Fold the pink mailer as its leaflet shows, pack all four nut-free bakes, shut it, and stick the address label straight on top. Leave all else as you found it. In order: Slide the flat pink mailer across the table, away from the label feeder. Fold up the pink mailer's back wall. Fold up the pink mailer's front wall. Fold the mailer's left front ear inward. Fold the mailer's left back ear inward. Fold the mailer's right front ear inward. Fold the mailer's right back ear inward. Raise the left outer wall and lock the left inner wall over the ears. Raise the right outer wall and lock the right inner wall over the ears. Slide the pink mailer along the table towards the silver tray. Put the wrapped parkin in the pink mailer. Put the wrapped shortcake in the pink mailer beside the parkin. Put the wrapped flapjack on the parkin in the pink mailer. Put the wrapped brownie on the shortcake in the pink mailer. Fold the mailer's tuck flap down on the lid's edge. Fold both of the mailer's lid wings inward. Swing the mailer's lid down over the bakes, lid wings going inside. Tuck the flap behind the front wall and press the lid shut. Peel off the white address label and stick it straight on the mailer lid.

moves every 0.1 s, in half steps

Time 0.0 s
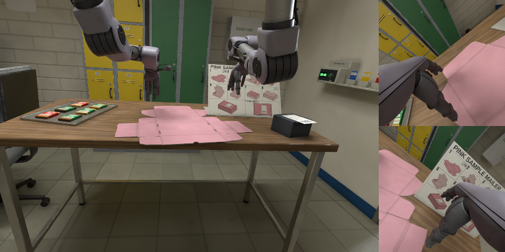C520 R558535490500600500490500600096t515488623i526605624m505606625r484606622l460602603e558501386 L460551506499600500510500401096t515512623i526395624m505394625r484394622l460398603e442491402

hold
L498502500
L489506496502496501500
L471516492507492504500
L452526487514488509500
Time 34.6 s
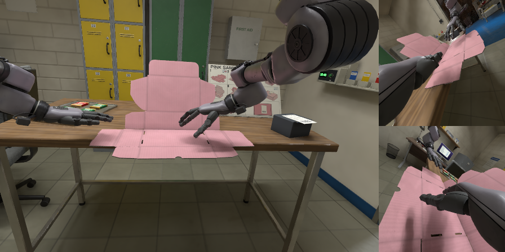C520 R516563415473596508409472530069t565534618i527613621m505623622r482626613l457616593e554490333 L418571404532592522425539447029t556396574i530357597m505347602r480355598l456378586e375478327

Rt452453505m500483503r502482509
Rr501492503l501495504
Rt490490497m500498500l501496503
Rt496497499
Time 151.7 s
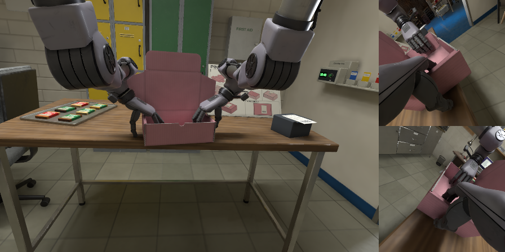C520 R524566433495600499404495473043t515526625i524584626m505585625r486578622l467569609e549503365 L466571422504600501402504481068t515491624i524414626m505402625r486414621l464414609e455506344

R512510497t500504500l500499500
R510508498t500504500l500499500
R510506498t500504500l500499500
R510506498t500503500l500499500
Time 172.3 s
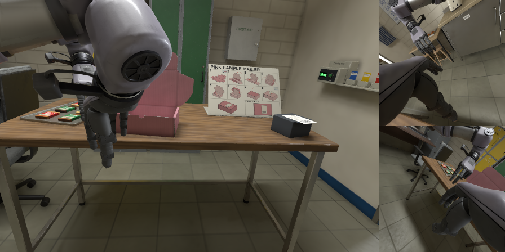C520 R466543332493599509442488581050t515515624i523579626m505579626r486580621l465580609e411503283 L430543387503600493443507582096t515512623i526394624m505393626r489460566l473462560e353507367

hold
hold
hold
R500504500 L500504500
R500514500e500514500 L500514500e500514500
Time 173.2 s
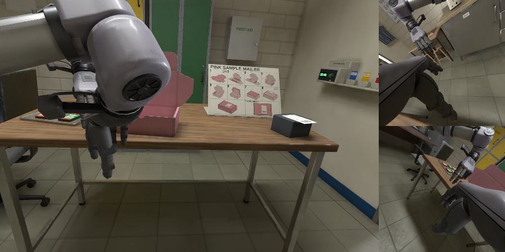C520 R465549332493599509442488581050t515515624i523579626m505579626r486580621l465580609e411509283 L430548387503600493443507582096t515512623i526394624m505393626r489460566l473462560e353513367

hold
hold
hold
L470506538506486499500t500499501i500502501m500502500
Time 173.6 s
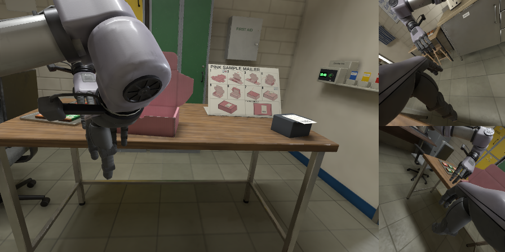C520 R466549332493599509442488581050t515515624i523579626m505579626r486580621l465580609e411509283 L430548387503600493443507582096t515512623i526394624m505393626r489460566l473462560e353513367

L438510576511474495500
L417512600515466494500
L418510598515466494500
L426510594513466495500
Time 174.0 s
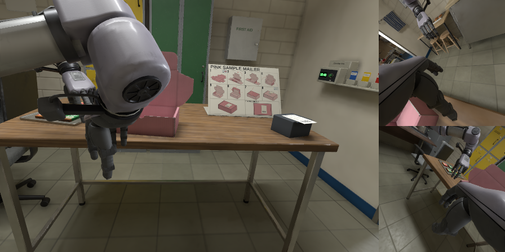C520 R465549332493599509442488581050t515515624i523579626m505579626r486580621l465580609e411509283 L414551407507600505425502566096t515511623i526396625m505395626r489460566l473462560e331515380

L426512594513468495500
L426512594515468494500
L424512594515466494500
L424512594515466494500
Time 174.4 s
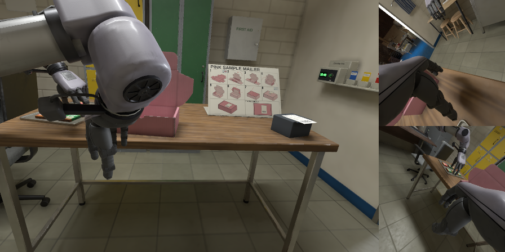C520 R465549332493599509442488581050t515515624i523579626m505579626r486580621l465580609e411509283 L399553427508598516412500547096t515511623i526396625m505395626r489460566l473462560e305506397

L426510594516466496500
L426512596516466496500
L428512593515468494500
L426512596517468494500
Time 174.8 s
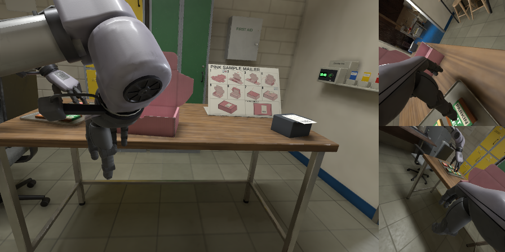C520 R466549332493599509442488581050t515515624i523579626m505579626r486580621l465580609e411509283 L384555447506596527403499525096t515511623i526396625m505395626r489460566l473462560e287490411

L431512589515468494500
L456508556510480498500
L481504523506492499500
hold
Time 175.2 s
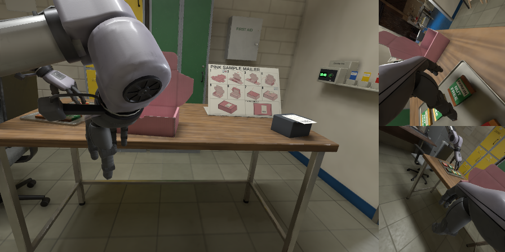C520 R466549332493599509442488581050t515515624i523579626m505579626r486580621l465580609e411509283 L376556457505594534401500513096t515511623i526396625m505395626r489460566l473462560e280481417

hold
L496520501t500498501i500502501m500501500
L493538504500502500500t500495501i499506501m500505500
L493548504t500492501i499509501m500508500
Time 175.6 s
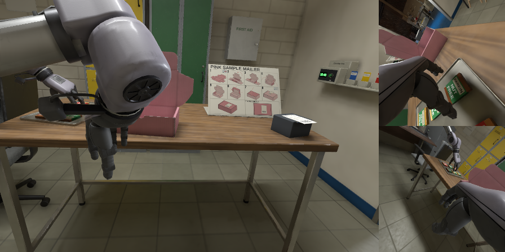C520 R465549332493599509442488581050t515515624i523579626m505579626r486580621l465580609e411509283 L375561458505594534401500514092t515507624i525402627m505398626r489460566l473462560e281484414

L495542503500502500500t500490500i499508499m500510499
L497540503500502500500t500489500m500510500
L500536500t500490500m500511500
L500522500t500490500i500503499m500511500
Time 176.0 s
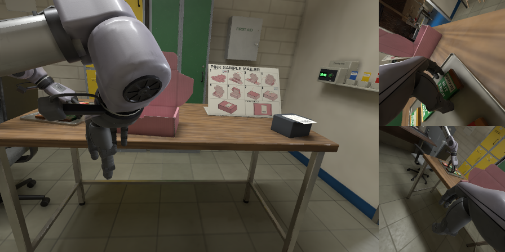C520 R465549332493599509442488581050t515515624i523579626m505579626r486580621l465580609e411509283 L375569458505594534401500515070t515494625i525408625m505412625r489460566l473462560e284490410

Lt500489500i499507500m500511500
Lt500490500i499510500m500511500
Lt500491500i499511500m500505500
Lt500503500i499511500m500499500
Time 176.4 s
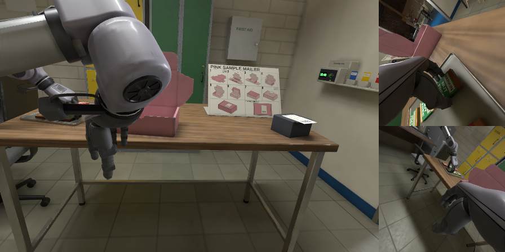C520 R466549332493599509442488581050t515515624i523579626m505579626r486580621l465580609e411509283 L375569458506594534401501515053t515487625i524418625m505420626r489460566l473462560e285490409

Lt500498499i500498500m500503499
Lt501493499i500498500m500505499r500500497l500500497
Lm500504499
Lt500491500i500501500m500505500r500500497
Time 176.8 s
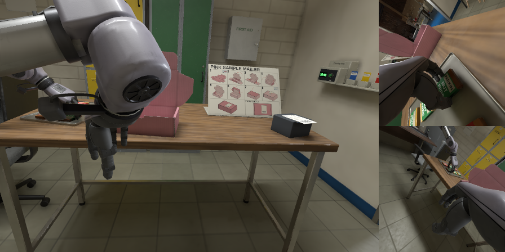C520 R465549332493599509442488581050t515515624i523579626m505579626r486580621l465580609e411509283 L374569458505594534401500515052t515486624i524417625m505420625r489460564l473462557e285490409

Li500503500r500500497l500500498
Lt500493499r500500497l500500498
Li500502500r500500497l500500498
L501496498t500493499r500499497l500500498
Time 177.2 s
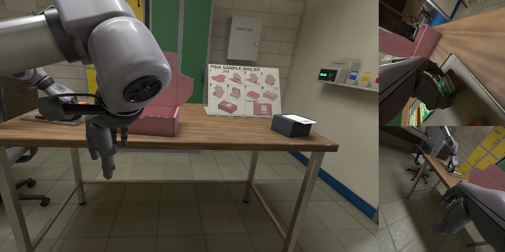C520 R466549332493599509442488581050t515515624i523579626m505579626r486580621l465580609e411509283 L374569458506594534401500515052t515486624i524418625m505420626r489460560l473462555e285490409

L511472493
L526446488
L552432475500496500500t500492500i500504500m500504499r500499499l500499499
L573432462500492500500
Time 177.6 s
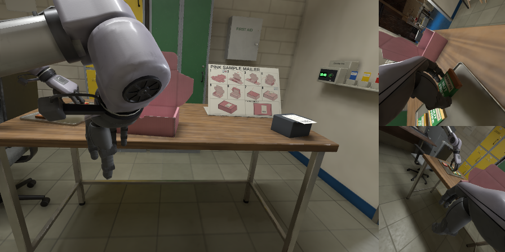C520 R465549332493599509442488581050t515515624i523579626m505579626r486580621l465580609e411509283 L381558455505594534401500513050t515485624i524417625m505422626r488459558l473462553e284489410

L597440448500484500500
L610450443500476500500
L616460442500472500500t501493499l500499499
L620466445500474500500
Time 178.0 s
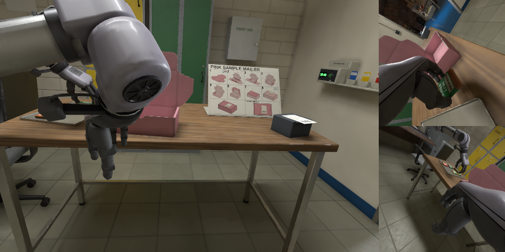C520 R466549332493599509442488581050t515515624i523579626m505579626r486580621l465580609e411509283 L403548443499594534400500496050t515485625i524418626m505422626r488458558l473461553e306509391

L623474456500482500500
L630482469500490500500
L630490483500500502500
L636496492500508500500
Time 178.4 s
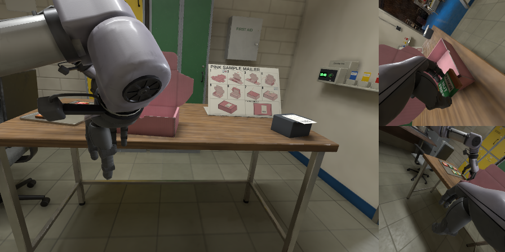C520 R465549332493599509442488581050t515515624i523579626m505579626r486580621l465580609e411509283 L430545437496594534400499491050t515485624i524418626m505422626r488458558l472461552e341515375

L635498497500512500500
L633500499500514500500
L628506500500512498500
L616514505501510498500
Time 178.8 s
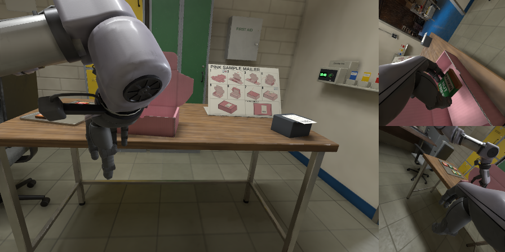C520 R466549332493599509442488581050t515515624i523579626m505579626r486580621l465580609e411509283 L457546437499594534400499500050t515485624i524418626m505422626r488458558l472461552e366509377

L595530512501508498500
L574544517500506498500
L546562520
L523570519
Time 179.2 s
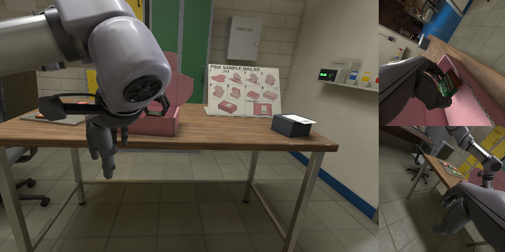C520 R466549332493599509442488581050t515515624i523579626m505579626r486580621l465580609e411509283 L472555440501594534400499503050t515485624i524418626m505422626r488458558l472461552e379501384

L508570515
L500562510
L498552507
L499538502
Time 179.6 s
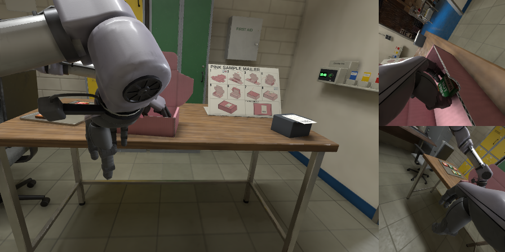C520 R465549332493599509442488581050t515515624i523579626m505579626r486580621l465580609e411509283 L472567442501594534400500503050t515485624i524418626m505422626r488458558l472461552e382498387

L498522500
hold
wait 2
Lt500496500i500502500m500502500
Lt500501500i500501500m500501500
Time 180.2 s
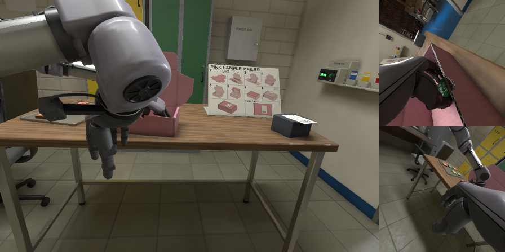C520 R466549332493599509442488581050t515515624i523579626m505579626r486580621l465580609e411509283 L472568442502594534400501503050t515485624i524418626m505423625r488458558l472461552e383497388

Li500499500m500499500
L498504500500500502500
Lt500501500i500498500m500498500
Li500498500m500497500
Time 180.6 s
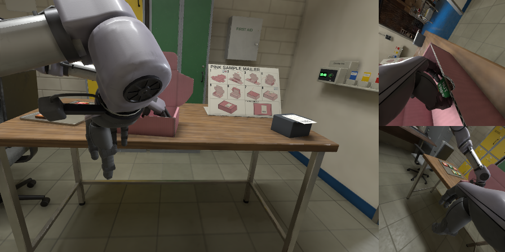C520 R466549332493599509442488581050t515515624i523579626m505579626r486580621l465580609e411509283 L472569442501594534400500503053t515487624i524417626m505422625r488458558l472461552e383497388

Lt500505500i500495500m500493501
Lt500508500i501492500m500487501r500501504l500501503
Lt500511500i501490500m500483500r500501505l500501505
Lt500511500i501489500r500501506
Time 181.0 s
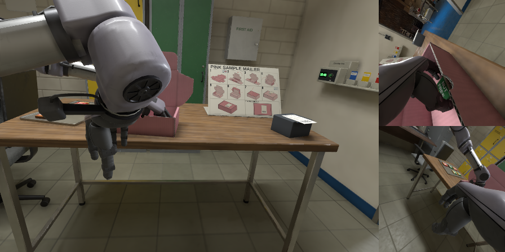C520 R465549332493599509442488581050t515515624i523579626m505579626r486580621l465580609e411509283 L472569442501594534400500503071t515495625i525408626m505409626r489459561l473461555e383497388

Lt500511500i501489500m500491500r500501505l500501504
Lt500511499i501490499m500492500l500501503
Lt500510498m500492500
hold
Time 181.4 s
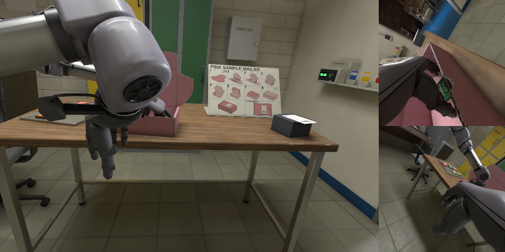C520 R466549332493599509442488581050t515515624i523579626m505579626r486580621l465580609e411509283 L472569442501594534400500503096t515509624i526395625m505397625r489460566l473463559e383497388

Lm500497500
hold
hold
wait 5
L500480498
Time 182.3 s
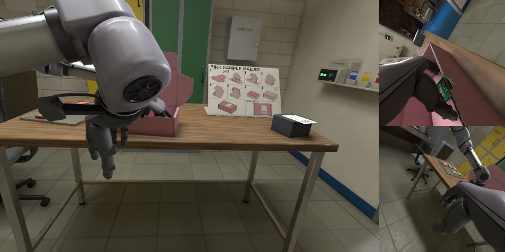C520 R466549332493599509442488581050t515515624i523579626m505579626r486580621l465580609e411509283 L472569442501594534400500503096t515512623i526396625m505394625r489460566l473463559e383497388

L497442495
L487414491
L470408485
L444420480500498500500
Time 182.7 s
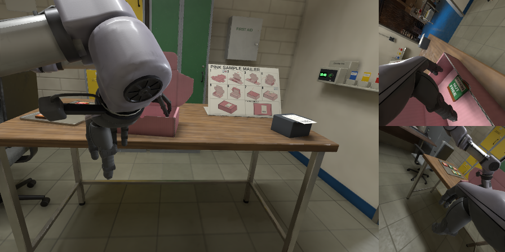C520 R466549332493599509442488581050t515515624i523579626m505579626r486580621l465580609e411509283 L469554440501594534400500503096t515512623i526396625m505394625r489460566l473463559e377502383

L415440481500494500500
L388464486500490502500
L369486494499488502500
L360498500499488502500
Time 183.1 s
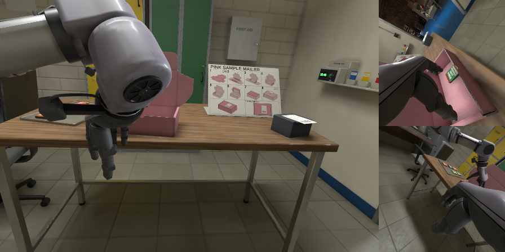C520 R466549332493599509442488581050t515515624i523579626m505579626r486580621l465580609e411509283 L445545437499594534400501496096t515512623i526396625m505394625r489460566l473463559e360511376

L357502503500486502500
L359504511500488500500
L367506521500490500500
L377512544500496502500
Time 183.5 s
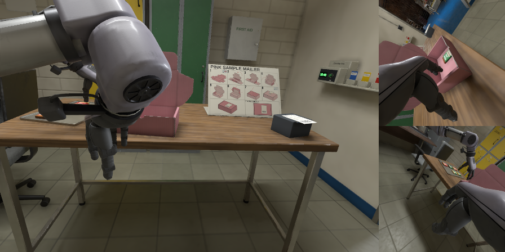C520 R465549332493599509442488581050t515515624i523579626m505579626r486580621l465580609e411509283 L417546440497594534401501489096t515512623i526396625m505394625r489460566l473463559e333515377

L394516566499504502500
L402520591499510502500
L410524606500512500500
L415526611500514500500
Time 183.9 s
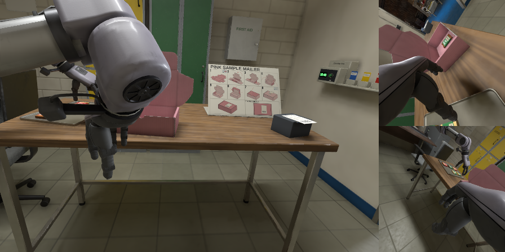C520 R465549332493599509442488581050t515515624i523579626m505579626r486580621l465580609e411509283 L397550458499594534400500496096t515512623i526396625m505394625r489460566l473463559e305505401

L416528613500516500500
L418524612500516500500
L414526613500514500500
L431520590500510500500
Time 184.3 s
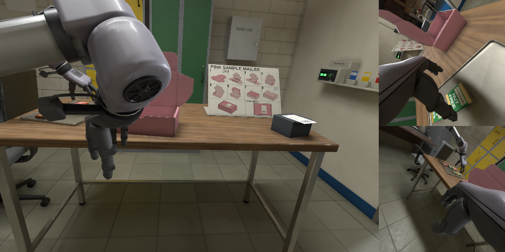C520 R465549332493599509442488581050t515515624i523579626m505579626r486580621l465580609e411509283 L380556481502594534400500507096t515512623i526396625m505394625r489460566l473463559e292484424

L464510546
L494502508500502500500
hold
hold
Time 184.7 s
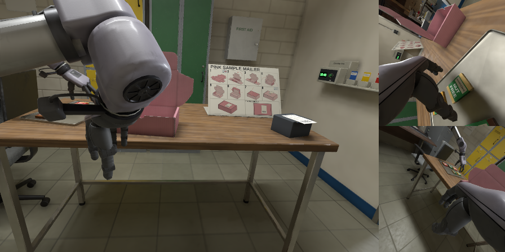C520 R466549332493599509442488581050t515515624i523579626m505579626r486580621l465580609e411509283 L378556484503594534400500508096t515512623i526396625m505394625r489460566l473463559e291480428

hold
hold
hold
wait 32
L500504500t500498501i500501500
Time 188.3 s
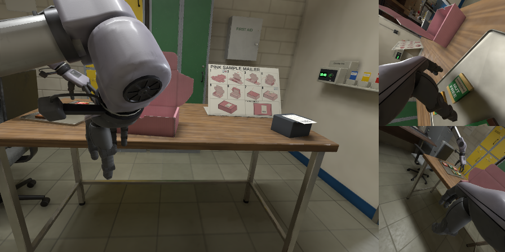C520 R466549332493599509442488581050t515515624i523579626m505579626r486580621l465580609e411509283 L378556484502594534400500508096t515512623i526396625m505394625r489460566l473463559e291480428

L502520500t500490502i500504501m500504500
L504536499t500487501i499507500m500507500
L505544497t500486501i499507499m500510500
L503544497500502500500t500489500i499506499m500511500
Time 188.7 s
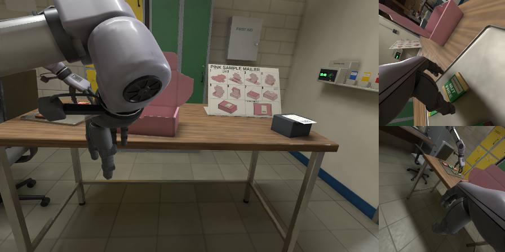C520 R466549332493599509442488581050t515515624i523579626m505579626r486580621l465580609e411509283 L379562484503594534400500508081t515499624i525405626m505401625r489460566l473463559e295486425

L501540498t500490500i499506499m500511500
L500534500t500489500i499508500m500511500
L500522500t500489500i499510500m500511500
Lt500490500i499511500m500511500
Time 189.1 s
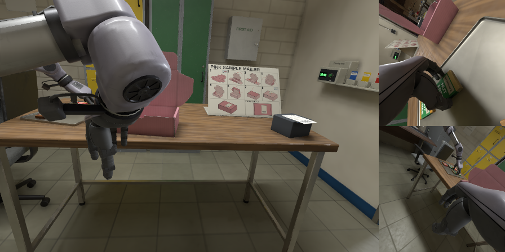C520 R466549332493599509442488581050t515515624i523579626m505579626r486580621l465580609e411509283 L379569484503594534400500509058t515487625i524414625m505415625r489460566l473463559e299491422

Lt500498500i499512500m500511500
Lt500501500i500499500m500501500
Lt501495499i500499500m500500499r500500499l500500499
Lt501491499m500500499r500500497l500500497
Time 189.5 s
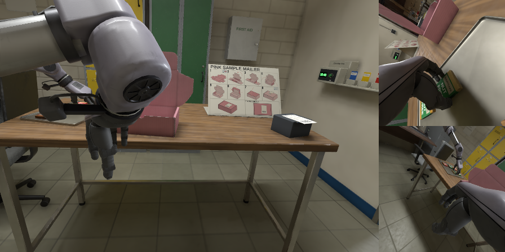C520 R465549332493599509442488581050t515515624i523579626m505579626r486580621l465580609e411509283 L379569484503594534400500509053t515487625i524418626m505419625r489460566l473463559e299491422

Lt501491499i500501500m500503499
Li500503500m500504500r500500497
Lm500505500r500500497l500500498
Ll500500498
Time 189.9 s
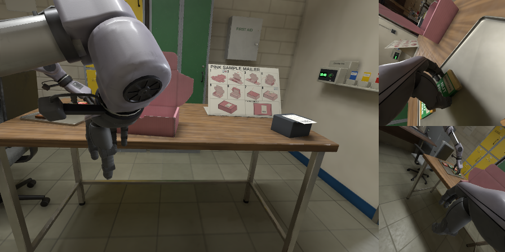C520 R465549332493599509442488581050t515515624i523579626m505579626r486580621l465580609e411509283 L379569484503594534400500509052t515485624i524418625m505419625r489460561l473463556e299491422

Lm500504499r500500497l500500498
hold
L501496496r500499498l500499498
L509472486
L520446473
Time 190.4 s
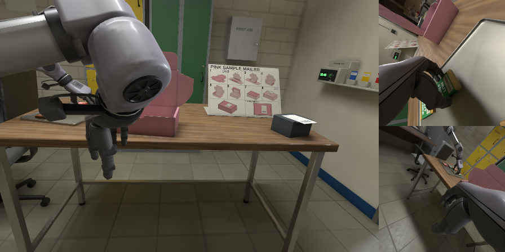C520 R466549332493599509442488581050t515515624i523579626m505579626r486580621l465580609e411509283 L379567483503594534400500509051t515484624i524417626m505421625r488459558l473462553e297490422

L537434450500498500500t500493499i500505499r500499499l500499499
L555436427500496500500
L570448405500490500500
L578458397500486500500
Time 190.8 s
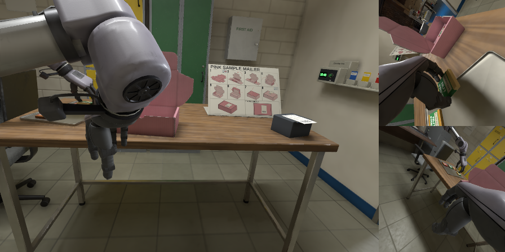C520 R465549332493599509442488581050t515515624i523579626m505579626r486580621l465580609e411509283 L389554469501594534400499506050t514484624i524417625m505421625r488458558l472461552e296493417

L583464390500482498500
L585468391500482498500
L589474399500484500500
L596476411500488502500
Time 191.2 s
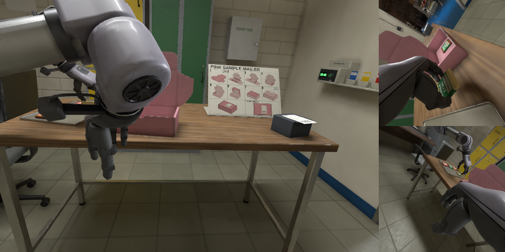C520 R465549332493599509442488581050t515515624i523579626m505579626r486580621l465580609e411509283 L407548447498594534400500493050t514484624i524417625m505421625r488458557l472461552e315511390

L608482435500496500500
L622490459500506500500
L626498484500514500500
L625506499500516500500
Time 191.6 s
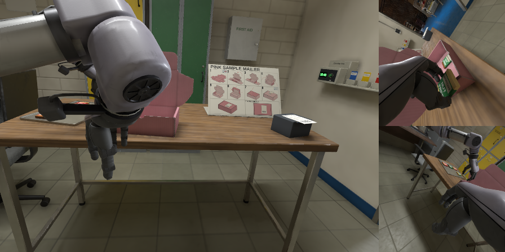C520 R466549332493599509442488581050t515515624i523579626m505579626r486580621l465580609e411509283 L430545437498594534400500495050t514484624i524417625m505421625r488458557l472461552e344514375

L611522510500516500500
L590540516500512500500
L556558520
L531570519500502498500
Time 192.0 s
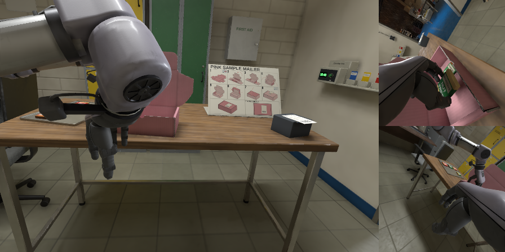C520 R466549332493599509442488581050t515515624i523579626m505579626r486580621l465580609e411509283 L450552440500594534400499503050t514484624i524417625m505421625r488458557l472461552e361510380

L514572515
L504566509
L499554504
L497540503
